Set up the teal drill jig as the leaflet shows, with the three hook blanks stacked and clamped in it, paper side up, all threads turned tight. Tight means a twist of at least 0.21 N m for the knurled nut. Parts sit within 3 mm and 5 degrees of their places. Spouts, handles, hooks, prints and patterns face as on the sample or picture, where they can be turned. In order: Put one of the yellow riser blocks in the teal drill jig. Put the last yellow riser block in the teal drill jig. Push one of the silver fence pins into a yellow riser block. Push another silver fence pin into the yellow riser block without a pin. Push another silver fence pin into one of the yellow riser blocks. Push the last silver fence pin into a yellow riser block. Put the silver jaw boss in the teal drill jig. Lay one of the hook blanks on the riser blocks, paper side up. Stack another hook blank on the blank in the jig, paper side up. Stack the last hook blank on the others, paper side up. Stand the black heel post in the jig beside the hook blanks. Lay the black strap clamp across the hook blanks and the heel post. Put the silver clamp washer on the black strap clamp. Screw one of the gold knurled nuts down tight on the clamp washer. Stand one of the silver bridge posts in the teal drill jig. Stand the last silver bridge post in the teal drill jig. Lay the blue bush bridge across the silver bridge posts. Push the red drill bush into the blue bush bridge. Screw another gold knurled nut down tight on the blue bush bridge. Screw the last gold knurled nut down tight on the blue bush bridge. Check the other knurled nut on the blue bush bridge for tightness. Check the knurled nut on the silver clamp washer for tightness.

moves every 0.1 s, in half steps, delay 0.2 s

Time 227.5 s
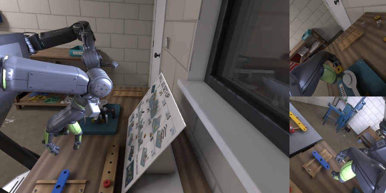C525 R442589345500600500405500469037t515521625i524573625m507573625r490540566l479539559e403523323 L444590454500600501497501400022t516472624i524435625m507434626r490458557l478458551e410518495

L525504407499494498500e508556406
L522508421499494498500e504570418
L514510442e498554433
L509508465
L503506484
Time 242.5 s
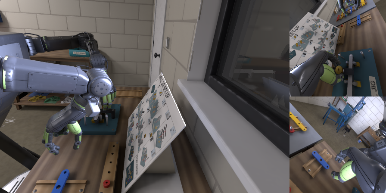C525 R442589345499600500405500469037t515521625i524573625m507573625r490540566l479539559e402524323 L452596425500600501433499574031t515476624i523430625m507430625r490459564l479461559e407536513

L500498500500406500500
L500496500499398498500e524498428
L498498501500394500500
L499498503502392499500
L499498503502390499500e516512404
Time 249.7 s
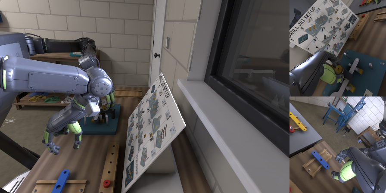C525 R442588345500600500405500469037t515521625i524573625m507573625r490540566l479539559e402523323 L452597425499600500408499539031t515476624i524430626m507430625r490460566l478461559e408541511

L498498501502390499500e523506401
L499500503502390499500
L497500503503392501500e512484399
Re503500503 L497502503501392502500e504464399
L499498503502390499500
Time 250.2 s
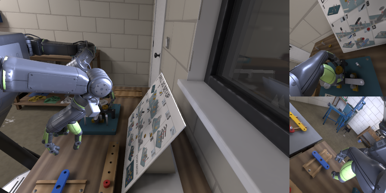C525 R442588345500600500405500469037t515521625i524573625m507573625r490540566l479539559e402524323 L452597425499600499423499437031t515476624i524430626m507430625r490460566l478461559e415542484

L499498503500392500500e494508413
L497502503500412500500e493500429
Re503502503 L497498503501434497500e490488446
L497498503500462500500
hold
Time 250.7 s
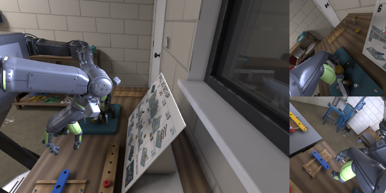C525 R443588345500600500405500469037t515521625i524573625m507573625r490540566l479539559e403523323 L453597425500600500493500400031t515476624i524430626m507430625r490460566l478461559e414540466

hold
L499498503499500498500
hold
L496498501
hold
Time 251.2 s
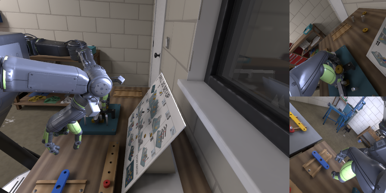C525 R442588345500600500405500469037t515521625i524573625m507573625r490540566l479539559e402523323 L453597425500600500505500400031t515476624i524430626m507430625r490460566l478461559e413539463

Lt500496500i500505500m500503500
Lt500495500i500506500m500505500
Lt500495500
Lt500498499i499503499m499501499
Lt500491497i499505498m499503498r500500498l501500499
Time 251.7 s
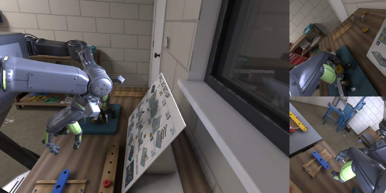C525 R442588345500600500405500469037t515521625i524573625m507573625r490540566l479539559e402523323 L453597425500600500505500400025t515473625i524434626m507433625r490460566l478461559e413539463

Lt501487496i499507497m499505497r500500497l501500497
L498496501500502500500t501487497i499508498m500506498r500500497
L496496501500518500500t501490498m500505499r500500497l501500497
L497496503500542500500t501491498i499506499m500504499r500500497
L497498503500570500500r500500497l500500498
L498498501500594500500r500500497l500500498e507492565
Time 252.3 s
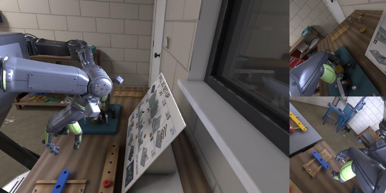C525 R442588345500600500405500469037t515521625i524573625m507573625r490540566l479539559e402523323 L453597425500600500495500400023t516471624i524434626m506433625r490460562l479461556e413539464

L498498501500604500500t500490497i498507498l500500498
L499498503498606501500t500488497i498508498m500505498r500499497l500499498
L496498501500608500500t500491498i499506499m501504499l500499498
L496498501500608500500t500490497i499506498
L496498501501608502500t500491497r499499499l500499499
